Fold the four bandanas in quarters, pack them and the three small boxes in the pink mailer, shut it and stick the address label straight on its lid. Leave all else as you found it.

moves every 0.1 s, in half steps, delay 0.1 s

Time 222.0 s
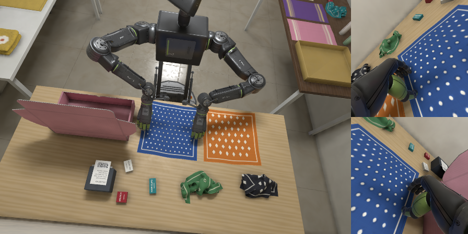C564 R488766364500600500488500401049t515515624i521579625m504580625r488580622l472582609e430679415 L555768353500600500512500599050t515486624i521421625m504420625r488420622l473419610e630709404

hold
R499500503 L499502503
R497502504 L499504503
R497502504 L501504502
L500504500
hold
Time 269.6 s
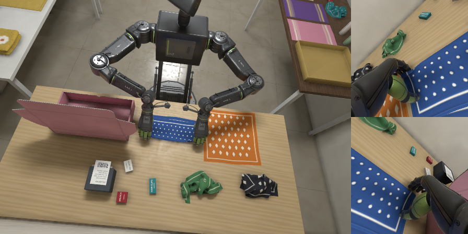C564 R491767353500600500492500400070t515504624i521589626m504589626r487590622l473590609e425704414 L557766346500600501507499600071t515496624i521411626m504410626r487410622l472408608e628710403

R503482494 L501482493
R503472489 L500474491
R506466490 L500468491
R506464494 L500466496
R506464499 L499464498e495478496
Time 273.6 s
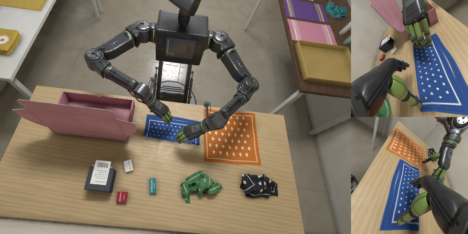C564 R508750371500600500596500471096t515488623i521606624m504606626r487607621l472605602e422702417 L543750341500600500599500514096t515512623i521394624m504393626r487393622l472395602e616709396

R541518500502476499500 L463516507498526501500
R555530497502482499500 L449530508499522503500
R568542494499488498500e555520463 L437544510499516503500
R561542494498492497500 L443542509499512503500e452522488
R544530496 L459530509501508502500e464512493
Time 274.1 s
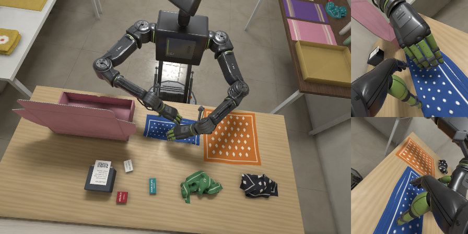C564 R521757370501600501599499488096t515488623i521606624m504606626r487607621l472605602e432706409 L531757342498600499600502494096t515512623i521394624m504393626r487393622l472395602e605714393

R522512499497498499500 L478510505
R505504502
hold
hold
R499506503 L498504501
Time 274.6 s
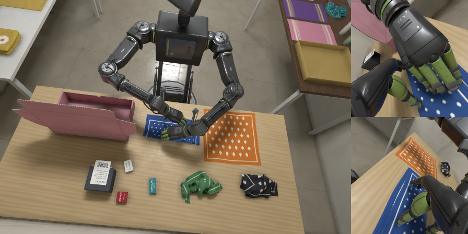C564 R527762369502600500600498491096t515488623i521606624m504606626r487607621l472605602e437708407 L525762343498600500600502491096t515512623i521394624m504393626r487393622l472395602e601715392

R497514502 L497512502
R496522500 L492522502
R495526498 L490526503
R496524500 L492520502
R497516502500500500500 L497512502499500503500
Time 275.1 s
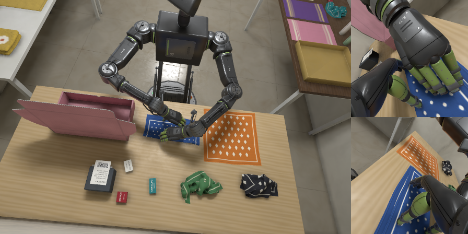C564 R526766369502600500600498491096t515488623i521606624m504606626r487607621l472605602e436711407 L524766343498600500600502491096t515512623i521394624m504393626r487393622l472395602e599718392

L499506503
hold
hold
hold
R501502502 L499500503
R501506502 L499504503
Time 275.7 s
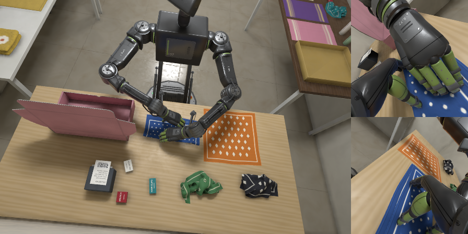C564 R526769369502600500600498490096t515488623i521606624m504606626r487607621l472605602e436712407 L523768343496600500600503491096t515512623i521394624m504393626r487393622l472395602e599719392

R499508503 L501508502
R499508503 L501506502
L499506503
R499508503 L501508502
hold
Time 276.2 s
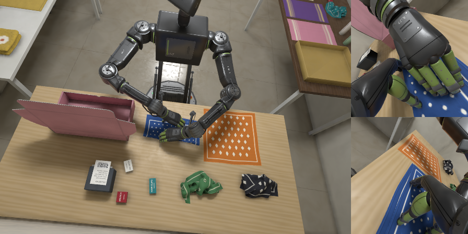C564 R526770369503600499599497490096t515488623i521606624m504606625r487607621l472605602e436713407 L523770344497600500600503491096t515513623i521394624m504393626r487393622l472395602e598720392

L503508501
Lm501500499
hold
R501510502 L503508501
Rt501500500 Lt500498501
Rt501501500
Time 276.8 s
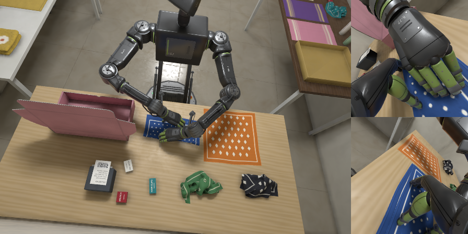C564 R526770369503600499599497490096t515487623i521606624m504606625r487607621l472605602e436713407 L522770343497600500600503491096t515514623i521394624m504394625r487393622l472395602e598720392

Lt500497501m500500501
R499508503
L503508501500500500500
Rt501502501 L503508501501500497500t500497501m499500500
hold
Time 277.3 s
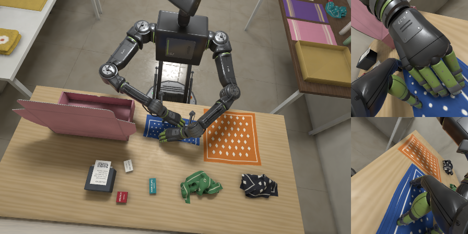C564 R526770369503600499599497491096t515487622i521606624m504606625r487607621l472605602e436714407 L523770343498600499600502491096t515513623i521394624m505393625r487393622l472395602e598720392

Rt501503501
hold
Lm499501501
Lt499497501
Rt500503501
hold
Rt500512502i500495501m500494500r500494500l500497502 Lt500494501i500505501m500506500r500505500l500504502
Rt500511502
Ri500493501r500494500l500497502 L503510501t500496501i500507501r500504500
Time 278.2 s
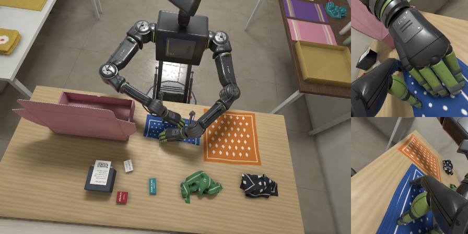C564 R526770369503600499599497490096t515490623i521603625m504605625r487604621l472603603e436713407 L523770343498600500600502491096t515512623i521397625m504395625r487396622l472398603e598720392

Rt500508501i500494500m500494501r500494500l500496502 Lt500490501i500506500m500506500r500504500
Rt500508501i500494500m500493501r500494500 L504508503i500506500m500507501r500504500
Ri500494500r500494500l500497501 Li500506500m500507501r500504500l500496498
Rt501507500i500494500m500494500r500494500 Lt500492501i500507500m500507501r500504500
Ri500494500m500494500r500494500 Lt500493501i500507501r500504500
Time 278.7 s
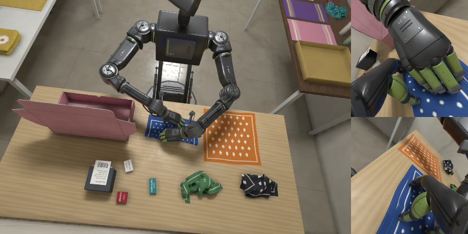C564 R526769369503600499600497490086t514496624i521595625m504599625r487594621l472598606e437713407 L523770343498600499600502491085t515503624i521405625m504400625r487402622l472397603e598720392

Rt501507500i500494500m500494500r500494500l501491504 Lt500493500i500507500m500506500r500504500
Rt500508501i500493501m500494501r500494500l501485504 Lt500493500i500506500m500506500r500504500
R499508503t500508501i500493501m500494501r500494500l501487503 Lt500493500m500506500r500504500
Ri500494500m500494500r500494500l500494500 Lt501492501i500506501m500506501r500505500
Rm500495500r500495500l500497500 Li500507501m500505501r500505500
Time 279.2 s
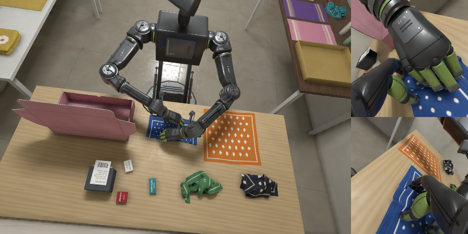C564 R526769369502600499600498490073t514502624i521588626m504592625r487586621l473584610e437713407 L523770343498600500600502491075t514499624i521412625m504407625r487408622l472395602e598720392

Ri500496500m500495500r500495500l500496500 Lt501493500i500506500m500505500r500505500
Rt501505500i500495500m500495500r500495500l500495500 L504510503i500504500m500505500r500505500
Rt501502500i500495500m500495500r500495500 L504508503t500495500i500504500m500505500r500505500
Rt501500500i500495500m500495500r500495500l500496500 Lt500494500i500505500m500505500r500505500
R497508504i500495500m500495500r500495500l500495500 Lt500494501m500505500r500505500
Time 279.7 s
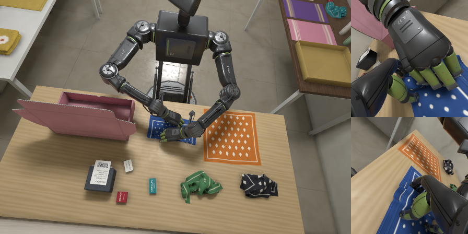C564 R526769369502600500600498490065t515503624i521582625m504584625r487577621l473578609e437713407 L522770343498600500600502491063t514493624i521416625m504415625r487417622l472395602e598720392

Ri500495500m500495500r500496500 L503510501i500505500m500505500r500505500
Ri500495500m500495500r500496500l500496500 Lt501494500i500505500m500505500r500505500
Ri500495500m500495500r500496500l500495500 Lt501496500i500505500m500505500r500505500
Ri500495500m500495500r500496500 L504508503t500496500i500505500m500505500r500505500
Rm500495500r500496500l500495500 Lt500495500i500505500m500505500r500505500
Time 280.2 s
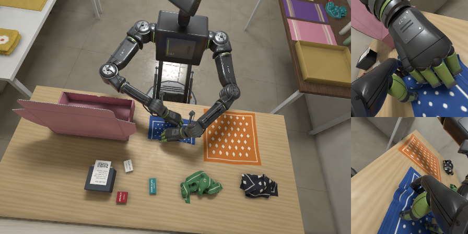C564 R526769369502600499600498491060t514503624i521577625m504578625r487571621l472571609e437713407 L522770343498600500600502491054t515490624i521420625m504421625r488424622l472395602e597720392

Ri500495500m500495500r500496500l500495500 Li500505500m500505500r500505500
R497510502m500495500r500496500l500495500 Li500505500m500505500r500505500
Ri501500500m500495500r500496500l500495500 L503510501t501496500i500505500m500505500r500505500
Rm500495500r500496500l500495500 Lt501495500i500505500m500505500r500505500
R497508504m500495500r500496500l500495500 Li500506500m500505500r500505500
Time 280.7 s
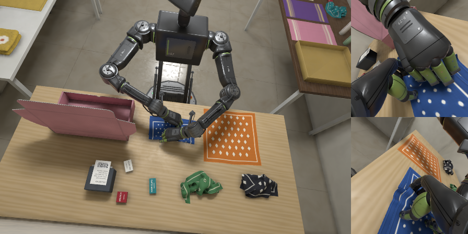C564 R526769369503600499600497491054t515503624i521573625m504571625r487564621l472564609e437713407 L523770343498600500600502491045t514487624i521424626m504429625r488431622l472395602e598720392

Rm500495500r500496500l500494500 Li500506500m500505500r500505500
R497510504m500495500r500496500l500494500 L504508503t500496500i500506500m500505500r500506500
Rm500495500r500496500l500494500 Lt500496500i500506500m500505500r500506500
Rm500495500r500496500l500494500 Lt500496500i500507500m500505500r500506500
Rm500495500r500496500l501494500 Lt500496500i500507500m500505500r500506500
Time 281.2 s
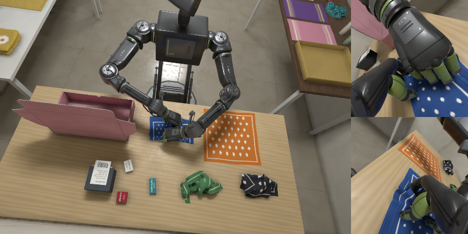C564 R526769369503600499600497491051t514503624i521573625m504565625r487558621l472554610e437713407 L522769343498600500600502491033t515482624i521430626m504437625r488441622l472395602e598720392

R497508502m500495500r500496500 L505510502t500496500i500507499m500505500r500506500
Rm500495500r500495500 Lt500501500i500508499m500505500r500506500
Rm500495500r500495500 Li500503499m500505500r500506500
R497510504m500495500r500495500 Lt500502500m500505500r500506500
Rm500495500r500495500 Lm500505500
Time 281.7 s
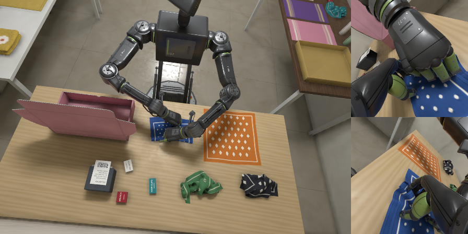C564 R526769369503600499600497491048t514503624i521573625m504560625r487551622l473549609e437713407 L522770344498600500600502491024t515479624i521437625m504445626r488450622l472395602e598720392

Rt501505500m500499500r500501500l499503500 Li500499500m500505500
Rt501518499i499494499m500498498r500512500l500514500 Lm500505500
Rt502532496i499486497m500493497r500511500l500512500 Lt501494500i500502500m500501499r500494499
Rt504540492i499481496m500489496r500506500l500506500 Lt502481496i500508498m500503498l500501501
R499508503t504533492i500483496m500488497r500497500l500497500 Lt503470491i499514495m500506496r500496500
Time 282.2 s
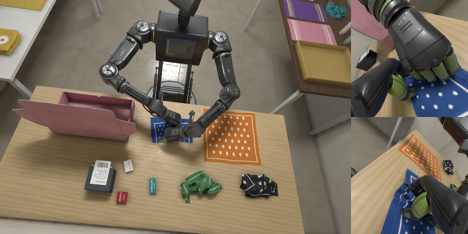C564 R526769369502600499600498491021t514523623i520564623m504554623r487558622l473560609e437713407 L522770344498600500600502491019t515478624i521438625m504450625r488451621l472395602e598720392

Rt503520494i500487497m501489498r500493500l500493500 Lt503470489i499515494m500508496
R499506503t502516495i500490498m501488498r500492500l500492500 L503506501t501480492i499512496m500508497r500502500l500502501
Rt502518493i499489497r500493500l500493500 Lr500503500l500502501
Rt502521492i499488496r500495500l500495499 L503506501t501482493i500510497m502508498r500503500l500502501
Rt502523491i500487496 L504508500t501479492i500512496m502508497r500503500l500503501
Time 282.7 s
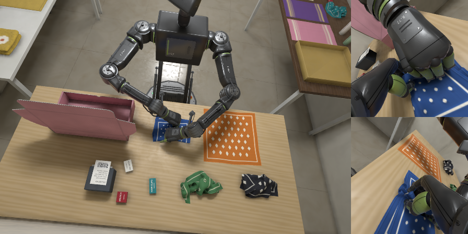C564 R526769369503600499600497491001t516534622i520553623m502547624r487549622l472551610e437713407 L522770344498600500600502491000t517463621i520447623m503454623r488450622l472401605e598720392

L504510500l500503501
Rt503524490i499486495 Lt501478491i499513495m501509496l500503501
Rt502526490m503491496 L503510501t501477490i499514495m502507497l499503501
Ri498486494 L503510501501500497500l499503501
Li499514494m502507496l500502501
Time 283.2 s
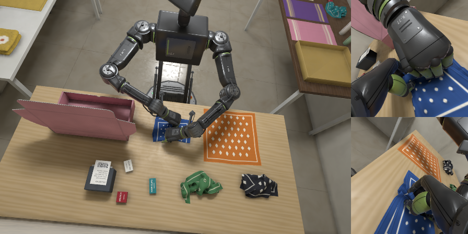C564 R526769369503600499600497491000t517534622i518552624m506548625r487547622l472549609e437713407 L522770343498600500600502491000t518463622i521448624m503455624r488453621l473410609e597720392

Rt502526489 Lt501475489
L504508503
R496510505 L504508503i497514494
R496508505
hold
Ri502487494 L504510503t500474488
R496510505
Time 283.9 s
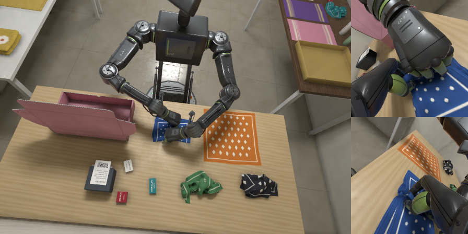C564 R526769369503600499600497491000t517533623i518550624m507547625r487547622l472549609e437713407 L522770343499600500600501491000t519463623i525449624m503455624r488453621l472411609e597720392

Rm498490495 Li494513494
hold
R498510505
Li498516493
L503508498
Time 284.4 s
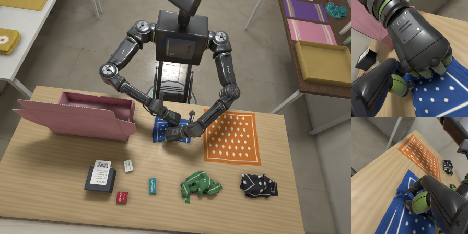C564 R526769369502600499600497491001t518533623i522550624m507548626r487547622l472549609e437713407 L523770344499600500600501491000t517462622i520447625m503455624r488453621l472411609e597720392

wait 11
R498508505 L503506498
hold
L502508499
hold
hold
hold
hold
hold
L503508498
hold
hold
hold
R497500504 L503498498
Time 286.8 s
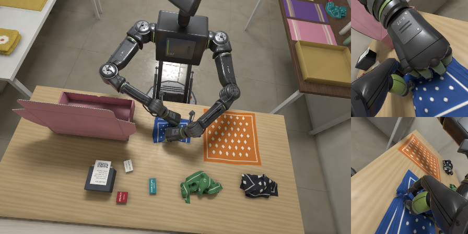C564 R526769369502600499600497491001t518533623i522550624m507548626r487547622l472549609e437713407 L523770344499600500600501490000t517461622i517446625m503455624r488453621l472411609e597720392

R497488504503498501500 L503486498
R497472504 L503470501499498498500
R500458504501500502500 L502456503i503518492
R500454504 L501450506
R502454503501498502500 L501452506500498500500
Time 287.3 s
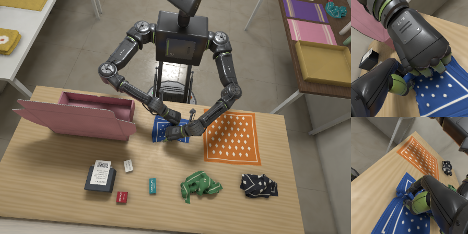C564 R525762369501600500600499491001t518534623i523550624m507548626r487547622l472549609e436709407 L523762344500600500600500491000t519460622i516446625m503455624r488453621l472411609e599716392

R499454503 L500454504
R501456502501498502500 L500454504
R502456503e503472498 L499454507e501474497
R501454506 L500454509e501474497
R499454507 L501454511e501474497
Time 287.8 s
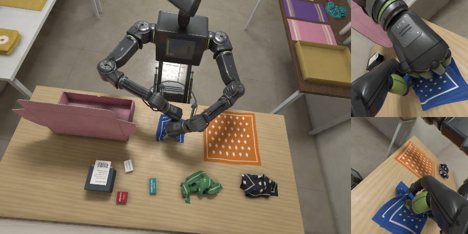C564 R525750370500600501600500493001t518534623i523550624m507548626r487547622l472549609e436702407 L523749345500600500600500492000t519459622i516446625m503455624r488453621l472411609e600709391

R502454508 L500456509
R503456510 L500456509
R501454511 L501454511
R500454512 L502456512
R501456511 L501456513
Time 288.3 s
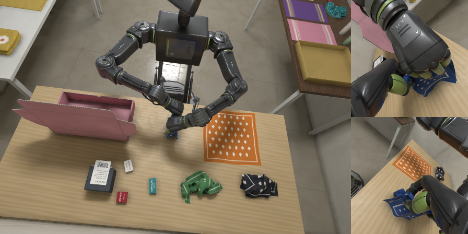C564 R525739372500600501600500493001t518534623i523550624m507548626r487547622l472549609e436698407 L523739347500600500600500492000t519459622i516446625m503455624r488453621l472411609e601705391

R501464511 L501466511
R502474508 L499476507
R500488504 L500488504
hold
R501498502
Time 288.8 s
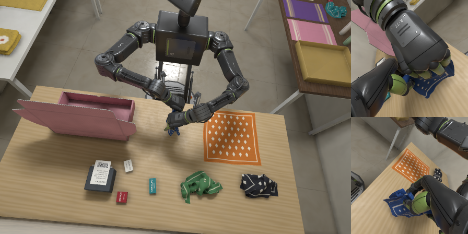C564 R525732373500600501600500493001t518534623i523550624m507548626r487547622l472549609e436695407 L523732349500600500600500492000t519459622i516446625m503455624r488453621l472411609e601701391

hold
L502498503499500498500
hold
hold
hold
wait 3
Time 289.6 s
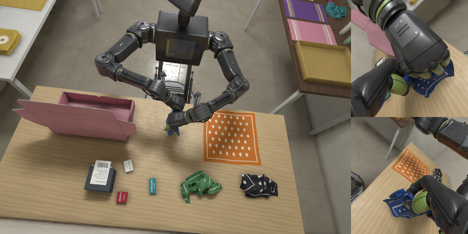C564 R526732373500600501600500493001t518534623i523550624m507548626r487547622l472549609e436695407 L524732349501600500600499492000t519459622i516446625m503455624r488453621l472411609e601701391

hold
R503488505497502499500 L500488504498500501500
R504476507496502500500 L502476508496500500500
R504464511493500499500e500472504 L505464513494498501500
R508456514491500500500e500472504 L508456514494498501500
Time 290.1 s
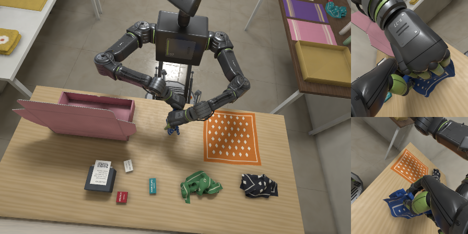C564 R526729374500600499600500492001t518534623i523550624m507548626r487547622l472549609e436693408 L524729349500600498600499492000t519459622i516446625m503455624r488453621l472411609e602700391

R508454514491500500500e502476503 L508454514493500499500
R508454514491500500500e503472505 L506454515491500500500
R507454512491500500500 L505456513493500499500
R508456514491500500500 L507456512494500501500
R507464512494500501500 L504466511494500501500e510480506
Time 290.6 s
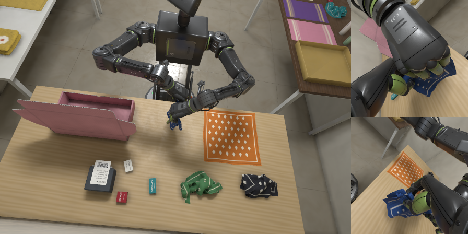C564 R528717377500600490600500492001t518534623i523550624m507548626r487547622l472549609e436685409 L525717352500600490600499493000t519459622i516446625m503455624r488453621l472411609e606694393

R504474507496500500500 L505476509496500500500
R502486503 L503486505
R499496503
hold
hold
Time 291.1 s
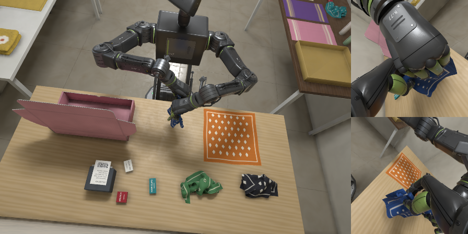C564 R529713378499599487600500492001t518534623i523550624m507548626r487547622l472549609e437682410 L526713353500599488600499493000t519459622i516446625m503456624r488453621l472411609e607691394

L499498503
B500498500
B500491500
B500480500
B500469500
B501460499
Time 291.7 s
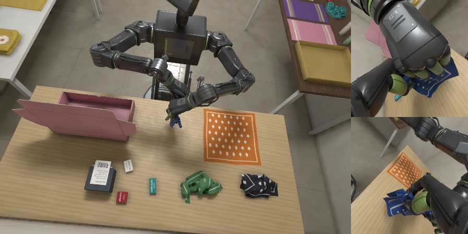C564 R522713378499599488600500492001t518534623i523550624m507548626r487547622l472549609e428682411 L519713354499599488600500493000t519459622i516446625m503456624r488453621l472411609e599691394

B501452499
B501446500
B500441500
B500440500
B501439499
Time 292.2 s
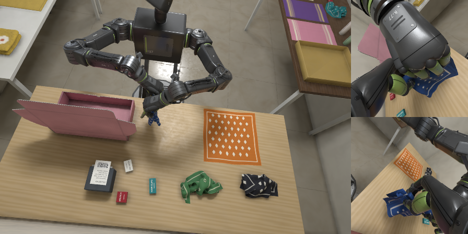C564 R491713380499599488600500492001t518534623i523550624m507548626r487547622l472549609e398682412 L488713356500599488600500493000t519459622i516446625m503456624r488453621l472411609e569691396

B501440499
B500444500
B500449500
B501457500
B501465500
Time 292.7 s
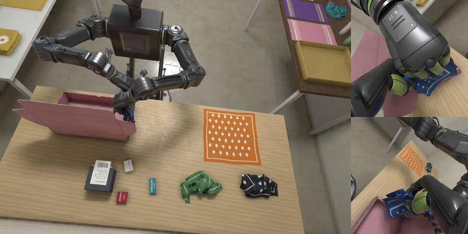C564 R460713382500599487600499492001t518534623i523550624m507548626r487547622l472549609e369682414 L457713358500599488600499492000t519459622i516446625m503456624r488453621l472411609e539691397

B500475500
B500486500
hold
hold
hold
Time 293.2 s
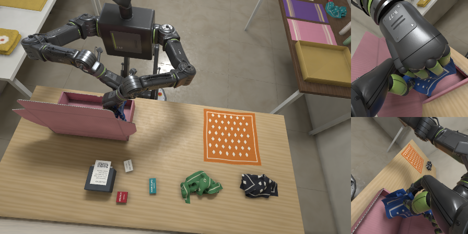C564 R454713382499599487600500492001t518534623i523550624m507548626r487547622l472549609e362682414 L451713358500599488600499493000t519459622i516446625m503456624r488453621l472411609e533691398

hold
hold
hold
hold
hold
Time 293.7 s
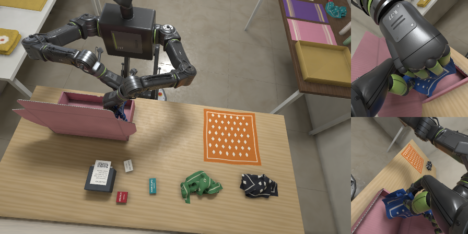C564 R454713382500599487600499492001t518534623i523550624m507548626r487547622l472549609e362682415 L451713358500599488600499493000t519459622i516446625m503456624r488453621l472411609e532691398

hold
hold
hold
hold
hold
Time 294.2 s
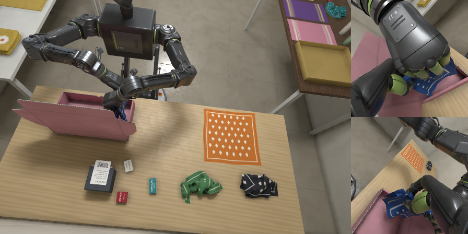C564 R454713382499599488600500492001t518534623i523550624m507548626r487547622l472549609e362682415 L451713358500599488600499493000t519459622i516446625m503456624r488453621l472411609e532691398

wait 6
R498500501 L498500501
R493506495 L493506495
R487514489 L487514489
R484524484 L484524484
R483532482 L483532482
